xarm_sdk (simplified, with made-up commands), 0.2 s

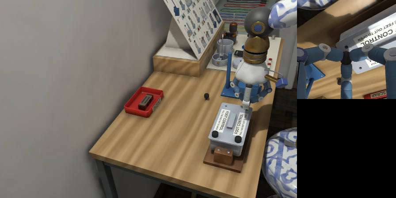R 296 33 104, 1 -1 -100, 86 51 1, 12, tips 0 -14 132, 12 7 132, -12 7 132. Base. Camera 235 748 638, 39 -71 -59, -90 -42 -10
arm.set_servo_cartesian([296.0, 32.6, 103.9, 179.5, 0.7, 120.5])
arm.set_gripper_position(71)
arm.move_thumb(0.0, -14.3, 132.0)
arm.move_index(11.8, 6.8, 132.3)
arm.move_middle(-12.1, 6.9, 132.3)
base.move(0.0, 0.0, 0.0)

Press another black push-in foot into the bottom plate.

arm.set_servo_cartesian([295.0, 33.3, 103.3, 179.8, 0.0, 120.2])
arm.set_gripper_position(0)
arm.move_thumb(0.0, 0.2, 120.4)
arm.move_index(-8.0, -5.1, 113.8)
arm.move_middle(7.6, -5.0, 113.8)
base.move(0.0, 0.1, 0.0)
